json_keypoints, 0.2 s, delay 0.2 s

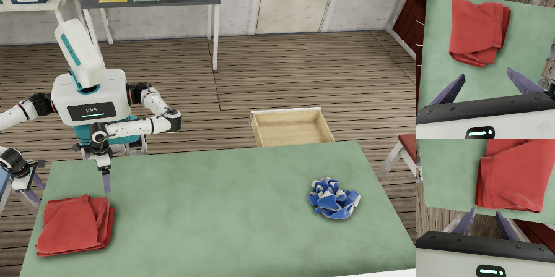R 435 -256 949, 0 1 -100, 100 -8 0, 60. L 449 34 1011, 13 -15 -98, -96 -28 -8, 126. Base. Camera 1254 326 2125, -65 13 -75, 18 98 1
{"right": {"points": [434.8, -257.1, 1069.3, 394.6, -253.2, 949.4, 474.7, -259.3, 949.3]}, "left": {"points": [433.2, 51.5, 1128.9, 378.9, 13.2, 1005.3, 518.2, 54.0, 1017.2]}, "base": [0.0, 0.0, 0.000]}

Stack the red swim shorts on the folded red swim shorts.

{"right": {"points": [440.3, -260.5, 1055.2, 402.2, -244.9, 936.1, 474.5, -272.4, 934.5]}, "left": {"points": [433.6, 51.4, 1128.9, 379.0, 12.9, 1005.5, 518.2, 54.1, 1017.0]}}
